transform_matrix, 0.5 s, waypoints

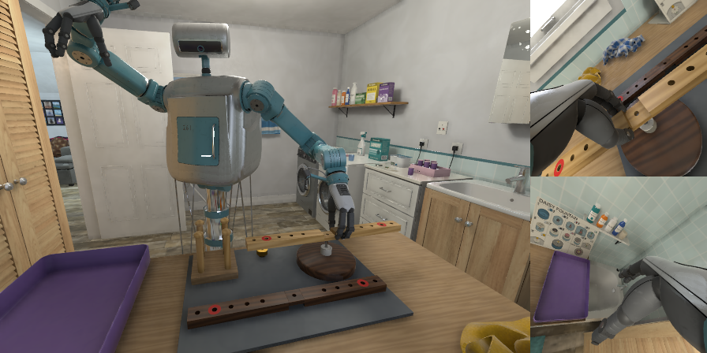R 469 -57 570, 0 0 -100, 100 0 0, 96, tips 15 -12 123, 21 106 124, 4 106 125. L 260 566 107, 6 -6 -100, -83 -56 -1, 30, tips 16 -23 124, 25 -68 126, 6 -68 125. Base. Camera 914 590 431, -91 -34 -25, -35 94 0
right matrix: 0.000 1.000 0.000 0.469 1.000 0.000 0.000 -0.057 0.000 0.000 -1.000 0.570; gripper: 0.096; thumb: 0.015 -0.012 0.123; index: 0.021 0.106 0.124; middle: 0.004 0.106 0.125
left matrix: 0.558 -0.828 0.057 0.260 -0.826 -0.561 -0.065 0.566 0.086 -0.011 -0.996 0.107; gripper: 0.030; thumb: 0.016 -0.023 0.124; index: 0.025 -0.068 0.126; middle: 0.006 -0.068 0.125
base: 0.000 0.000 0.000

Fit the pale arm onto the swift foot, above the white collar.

right matrix: 0.000 1.000 0.000 0.469 1.000 0.000 0.001 -0.057 0.001 0.000 -1.000 0.570
left matrix: 0.558 -0.828 0.058 0.260 -0.825 -0.561 -0.066 0.566 0.087 -0.011 -0.996 0.094; gripper: 0.015; thumb: 0.019 -0.054 0.113; index: 0.022 -0.051 0.120; middle: 0.006 -0.055 0.120
